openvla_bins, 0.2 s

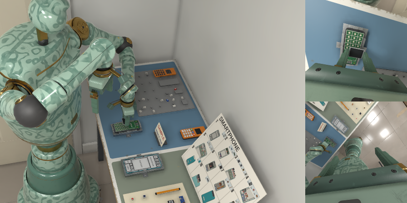R -173 -10 1374, -8 72 69, -31 64 -70, 110. L -131 89 1934, -10 69 72, -26 -72 65, 41. Base. Camera 1465, 7 -72 -69

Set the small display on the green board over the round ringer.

128 128 128 128 128 128 255 139 132 129 128 128 128 87 128 128 128
